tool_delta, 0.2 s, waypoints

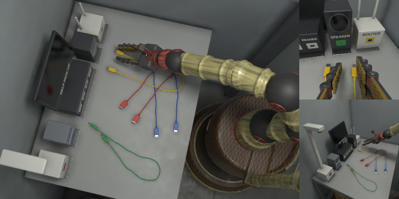R -101 1415 477, -73 61 30, 35 -5 94, 33. Camera 1491, 0 98 20, 100 0 0

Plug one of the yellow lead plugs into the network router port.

R483514515495499501500
